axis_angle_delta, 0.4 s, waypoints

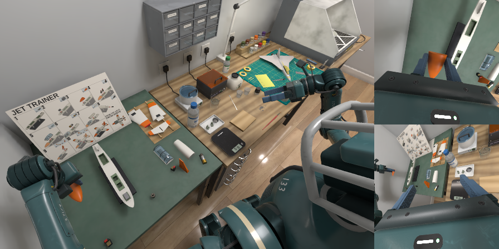R 430 -146 1108, 48 70 -53, 56 -71 -43, 110. L 396 618 1003, 21 6 -98, 38 -92 3, 41. Base. Camera 78 364 1582, 56 -26 -78, -40 -92 2

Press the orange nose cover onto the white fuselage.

right position: 0.0 0.1 0.0
left position: 0.0 0.1 -0.1; rotation: 0.67 -0.75 0.02 0.2; gripper: 2.8
base: -0.2 -1.7 1.9
